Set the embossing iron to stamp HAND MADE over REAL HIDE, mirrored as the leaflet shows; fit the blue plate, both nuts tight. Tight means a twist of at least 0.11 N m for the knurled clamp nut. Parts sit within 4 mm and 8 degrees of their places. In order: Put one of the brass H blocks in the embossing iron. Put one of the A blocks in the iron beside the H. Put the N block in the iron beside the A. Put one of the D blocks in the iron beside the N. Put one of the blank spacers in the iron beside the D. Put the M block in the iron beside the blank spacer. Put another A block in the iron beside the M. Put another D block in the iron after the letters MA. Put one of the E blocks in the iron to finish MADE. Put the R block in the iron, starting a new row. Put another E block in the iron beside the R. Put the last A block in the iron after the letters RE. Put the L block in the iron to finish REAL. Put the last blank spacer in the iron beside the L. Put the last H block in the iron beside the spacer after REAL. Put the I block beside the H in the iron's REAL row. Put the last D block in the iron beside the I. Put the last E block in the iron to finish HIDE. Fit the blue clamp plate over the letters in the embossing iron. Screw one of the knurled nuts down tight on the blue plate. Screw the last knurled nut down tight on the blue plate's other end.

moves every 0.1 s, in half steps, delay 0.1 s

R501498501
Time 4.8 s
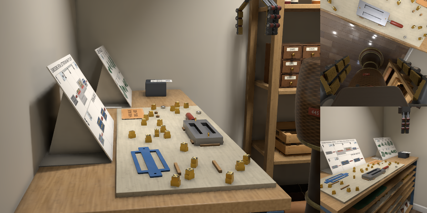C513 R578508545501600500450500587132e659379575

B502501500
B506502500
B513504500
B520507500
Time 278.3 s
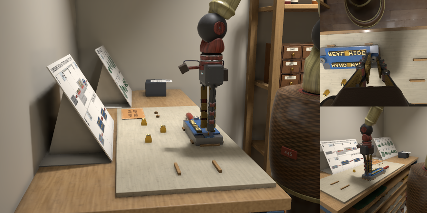C513 R535571499500600502512502401017e593417520

hold
hold
R501498501
hold
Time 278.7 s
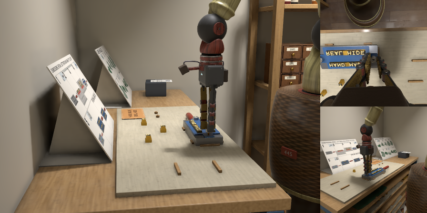C513 R535571499500600501513501401017e593417520

R500498503
R497498503499500499500
R497502503
R500504503
R503506503
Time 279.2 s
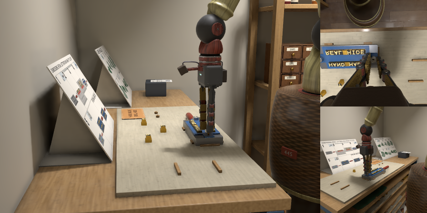C513 R535572499501600500513500401017e592418520

R501506501
R501504501
R501496501
hold
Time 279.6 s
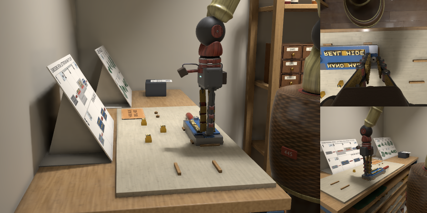C513 R535573499501600500513500401017e591418520

hold
hold
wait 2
R501498501500546500490
R500498503500592500500
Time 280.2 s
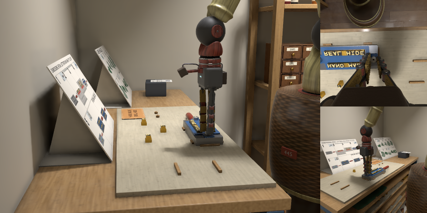C513 R535573499501600500513500401017e591418520

R500498503501614501500
R500498503501614501500
R502498504500614500500
R502498504500616500500
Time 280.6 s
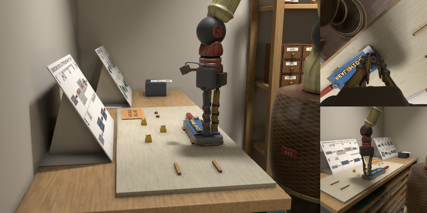C513 R535573499500600501443501418017e592418520

R503498503500616500500
R503498503500616500500
R503498503500614500500
R503498503500614500500
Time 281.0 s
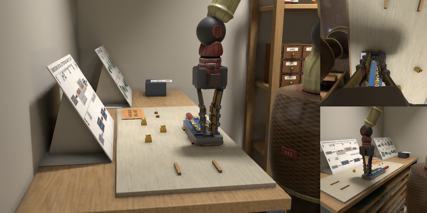C513 R535573499500600501401500487017e592418520

R503498503500616500500
R503498503500616500500
R503498503499614501500
R503498503499614501500
